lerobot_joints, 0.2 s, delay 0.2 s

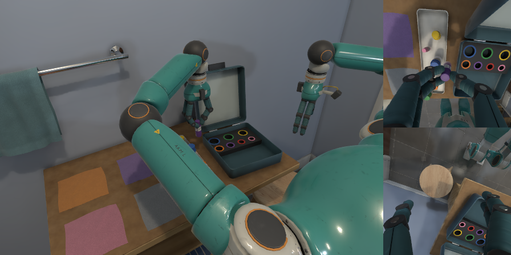R joints 103 106 -39 132 119 -100 -51, 364 -298 130, 0 1 -100, -34 94 1, 126, tips 0 -75 145, 12 74 146, -12 74 147. L joints 137 42 -72 75 -77 103 -33, 559 20 153, 0 0 -100, -15 -99 0, 6, tips 0 12 145, 12 -13 146, -12 -11 146. Torso joints 269. Camera -40 427 593, 71 -45 -54, -56 -83 -5
{"right_j1.pos": 103.2, "right_j2.pos": 105.9, "right_j3.pos": -39.1, "right_j4.pos": 131.7, "right_j5.pos": 119.5, "right_j6.pos": -100.5, "right_j7.pos": -50.9, "right_grip.pos": 100, "right_thumb_x.pos": 0.0, "right_thumb_y.pos": -75.3, "right_thumb_z.pos": 145.2, "right_index_x.pos": 11.5, "right_index_y.pos": 74.1, "right_index_z.pos": 146.4, "right_middle_x.pos": -11.5, "right_middle_y.pos": 74.2, "right_middle_z.pos": 146.5, "left_j1.pos": 137.3, "left_j2.pos": 42.1, "left_j3.pos": -71.9, "left_j4.pos": 75.3, "left_j5.pos": -76.5, "left_j6.pos": 103.5, "left_j7.pos": -32.9, "left_grip.pos": 5, "left_thumb_x.pos": 0.0, "left_thumb_y.pos": 11.9, "left_thumb_z.pos": 144.9, "left_index_x.pos": 11.5, "left_index_y.pos": -12.7, "left_index_z.pos": 146.5, "left_middle_x.pos": -11.5, "left_middle_y.pos": -10.5, "left_middle_z.pos": 146.1, "t1.pos": 269.2}

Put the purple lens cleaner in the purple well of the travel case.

{"right_j1.pos": 103.3, "right_j2.pos": 105.9, "right_j3.pos": -39.1, "right_j4.pos": 131.7, "right_j5.pos": 119.5, "right_j6.pos": -100.5, "right_j7.pos": -50.9, "right_grip.pos": 100, "right_thumb_x.pos": 0.0, "right_thumb_y.pos": -74.6, "right_thumb_z.pos": 145.7, "right_index_x.pos": 11.5, "right_index_y.pos": 73.8, "right_index_z.pos": 146.3, "right_middle_x.pos": -11.5, "right_middle_y.pos": 74.1, "right_middle_z.pos": 146.6, "left_j1.pos": 138.4, "left_j2.pos": 36.0, "left_j3.pos": -71.7, "left_j4.pos": 74.0, "left_j5.pos": -76.4, "left_j6.pos": 102.5, "left_j7.pos": -29.3, "left_grip.pos": 0, "left_thumb_x.pos": 0.0, "left_thumb_y.pos": 4.7, "left_thumb_z.pos": 142.0, "left_index_x.pos": 11.5, "left_index_y.pos": -5.3, "left_index_z.pos": 143.6, "left_middle_x.pos": -11.5, "left_middle_y.pos": -5.6, "left_middle_z.pos": 143.7, "t1.pos": 269.3}
